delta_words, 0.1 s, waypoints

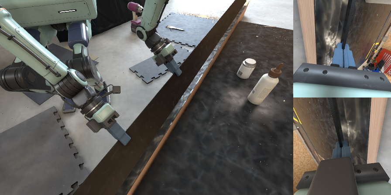R -90 428 207, 59 70 -41, -58 72 38, 5. L 117 428 519, 60 70 -40, 58 -72 -39, 5. Camera 678, -4 75 66, 100 5 0

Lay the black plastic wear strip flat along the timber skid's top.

R left 5 down 42 away 2 tipnear 2 tipright 3 close 5 L left 4 down 36 away 2 tipnear 2 cw 1 tipright 4 close 5
